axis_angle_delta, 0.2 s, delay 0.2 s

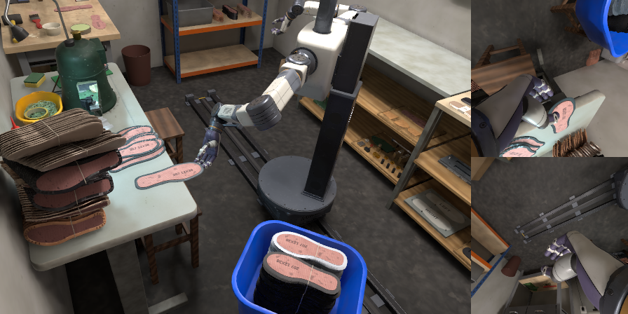R 460 -566 885, 92 -23 -31, -30 7 -95, 21, tips 15 29 124, 21 64 125, 3 65 125, -12 65 122, -28 67 109. L 286 608 753, 8 99 -5, 14 4 99, 39, tips 15 -20 124, 21 -74 125, 4 -75 125, -12 -75 122, -28 -76 109. Base. Camera -265 1539 1706, 30 -70 -65, -89 -45 6

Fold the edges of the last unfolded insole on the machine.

right position: 0.0 0.0 0.0; gripper: 2.1; thumb: 0.0 0.0 0.0; index: 0.0 0.0 0.0; middle: 0.0 -0.1 0.0; ring: 0.0 0.0 0.0; little: 0.0 0.0 0.0
left position: 0.2 2.4 -0.1; gripper: 3.0; thumb: 0.0 -0.4 0.0; index: 0.0 0.5 0.0; middle: 0.0 0.4 0.0; ring: 0.0 0.6 0.0; little: 0.0 0.5 0.0
base: 0.0 0.0 0.0
